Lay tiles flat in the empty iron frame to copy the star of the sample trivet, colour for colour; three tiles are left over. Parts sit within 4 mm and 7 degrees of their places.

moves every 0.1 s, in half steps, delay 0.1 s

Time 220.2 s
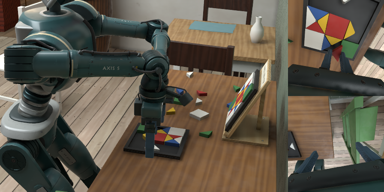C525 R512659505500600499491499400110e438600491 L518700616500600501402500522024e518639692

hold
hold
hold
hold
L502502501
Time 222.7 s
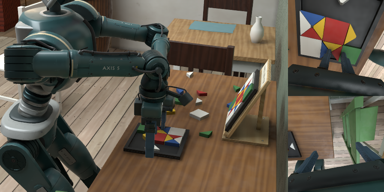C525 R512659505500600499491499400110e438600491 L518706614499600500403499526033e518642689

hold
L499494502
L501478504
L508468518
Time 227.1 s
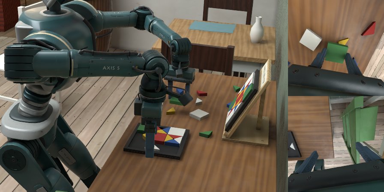C525 R512659505500600499491499400110e438600491 L539699657499600501406499533054e505635723

L482500379498496499500
L483500377500496500500
L483500377500496500500e535498396
L482500379e527500391
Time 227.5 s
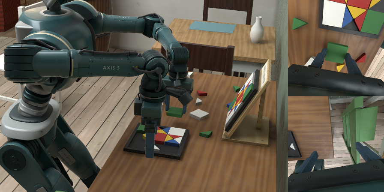C525 R512659505500600499491499400110e438600491 L536699631499600501405499530054e515637703

L484500379498496499500
L482500379
L483500381498496499500
L483504388
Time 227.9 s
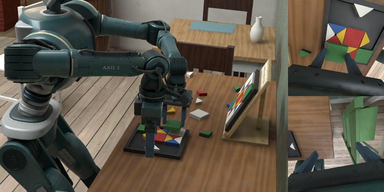C525 R512659505500600499491499400110e438599491 L532699605499600501404499528054e519638678

L487508402498498499500
L490516433
L497520463501498498500
L501516485
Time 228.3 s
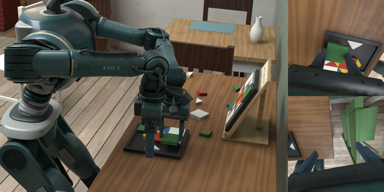C525 R512659505500600499491499400110e438599491 L529700584499600500403499526054e517639658

hold
hold
hold
hold
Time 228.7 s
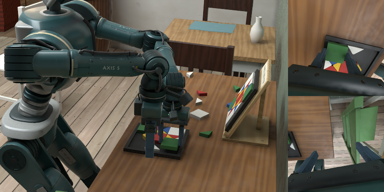C525 R512659505500600499491499400110e438599491 L529702582500600501403500525054e516640656

hold
L499500502499500502500
L499502502
L500506500
L500506500
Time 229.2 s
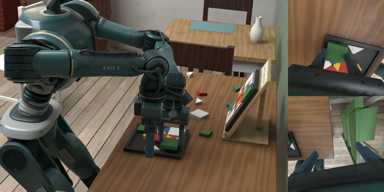C525 R512659505500600499491499400110e438600491 L529703583499600500403499525054e516640656

L500506500
L500506500
L500506500
L500508500
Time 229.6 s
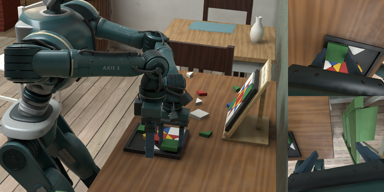C525 R512659505500600499491499400110e438600491 L529704583499600500403499525054e516641656

L499510502
L499510502
L500510500
L500510500
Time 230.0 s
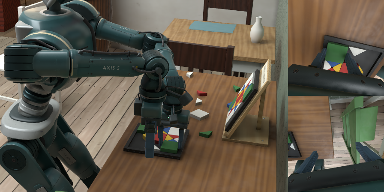C525 R512659505500600499491499400110e438600491 L528706583499600500403499525054e516642656

hold
hold
hold
L501500498500500500510
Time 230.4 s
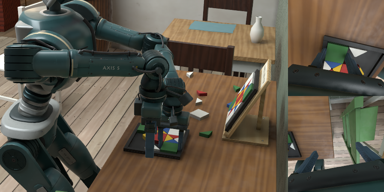C525 R512659505500600499491499400110e438600491 L528707583499600500403499525054e516642656

L501500498500500500507
L500500500
hold
L501490503
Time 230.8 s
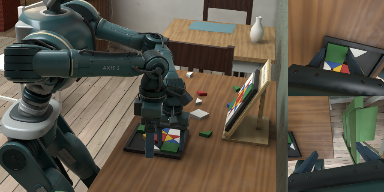C525 R512659505500600499491499400110e438600491 L529707583499600500403499525061e516642656

L501470504
L505458527
L512462568501502498500
L518474604
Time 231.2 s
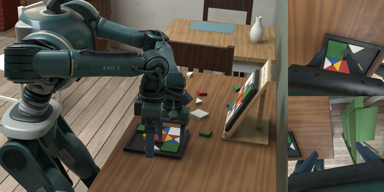C525 R512659505500600499491499400110e438600491 L529702585499600500403499526061e517640659

L520488620500504500500
L521496625499504502485
L520500626
L520500628500502500500
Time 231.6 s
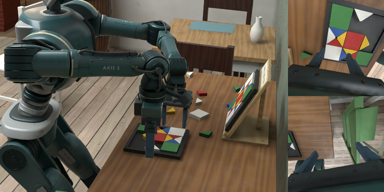C525 R512659505500600499491499400110e438600491 L533698609500600500404500528060e519637683

L521502629502504501500
L521502629502504501500
L522500627502504501500
L520500626
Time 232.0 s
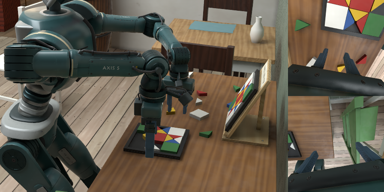C525 R512659505500600499491499400110e438600491 L538698636500600500405500530046e514636707

L520500626500502500500
L520502626500504500500
L520502626
L520500626502502501500
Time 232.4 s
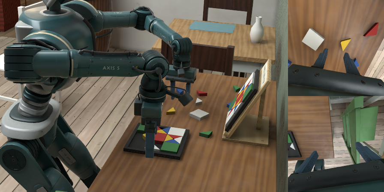C525 R512659505501600499491499400110e438600491 L542698663500600499405501532046e502634727

L520500626502504501500
L520500626
L521500629502502501500
L522500627500504500500e459488530
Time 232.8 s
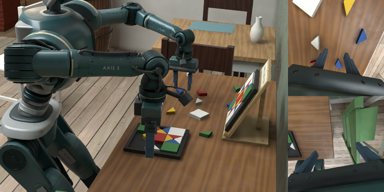C525 R512659505501600499491499400110e438600491 L547699690500600500406500535046e490633739

L520500626500504500500
L520500626
L520500626502502501500
L520500626502504501500
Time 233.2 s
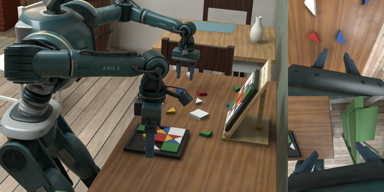C525 R512659505500600499491499400110e438600491 L551699714500600499407500536046e482632744

L518500626
L520504622503504499500
L518510615
L515518588
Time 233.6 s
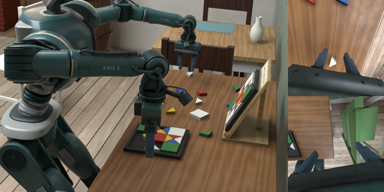C525 R512659505501600499491499400110e438600491 L556699745500600500408500539046e481632744

L510526555500502500500
L506524524
L504512508
L502502501503500499500
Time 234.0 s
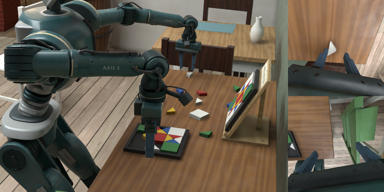C525 R512659505500600499491499400110e438600491 L558703758499600499408500540046e486635741

hold
hold
hold
L505506498500500500492
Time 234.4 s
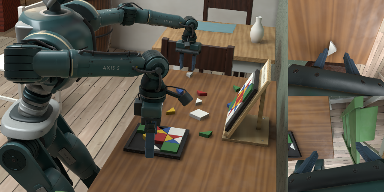C525 R512659505500600499491499400110e438600491 L558704758500600500408500540046e486635741

L510512495
L513518494
L513522494
L508520496
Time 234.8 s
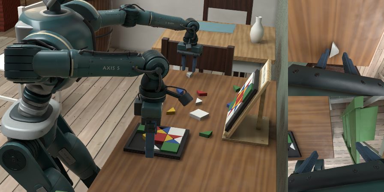C525 R512659505500600499491499400110e438600491 L560706757500600500408500540038e488636740

L503514499500500500481
hold
hold
L500502500
